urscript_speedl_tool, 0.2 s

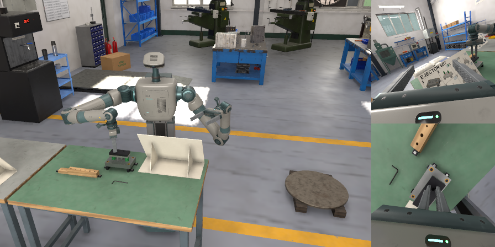R -479 1023 1708, 0 100 0, -26 0 96, 17. L 84 818 1717, -72 7 -69, -68 13 73, 128. Base. Camera 2002, 0 44 90, 100 1 0

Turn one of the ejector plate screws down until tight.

speedl(in_tool([-0.002, 0.000, -0.002, 0.00, 0.00, -1.96]), a=5) # right
rq_move(221) # right
speedl(in_tool([0.000, 0.000, 0.000, 0.00, 0.00, 0.00]), a=5) # left
rq_move(0) # left
set_base([0.000, 0.000, 0.00])
